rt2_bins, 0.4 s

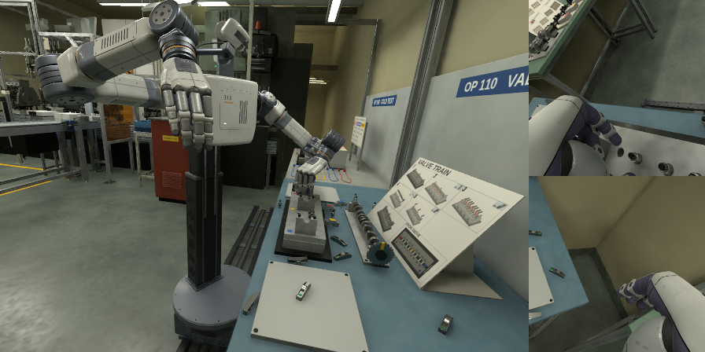R 545 -421 1207, 0 0 -100, 95 -30 0, 96, tips 15 -12 123, 21 106 124, 4 106 125, -13 107 122, -28 104 102. L 447 87 969, -1 -5 -100, 17 98 -5, 20, tips 15 -22 125, 15 -71 126, 6 -43 70, -10 -40 62, -22 -40 55. Base. Camera 939 -646 1270, -67 69 -28, 71 71 7

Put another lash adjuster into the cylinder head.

0 128 128 128 128 128 128 0 128 128 128 128 128 128 128 128 128 128 128 128 128 128 128 140 205 136 128 113 123 201 128 128 128 128 128 128 128 128 131 128 128 130 129 129 131 128 128 128
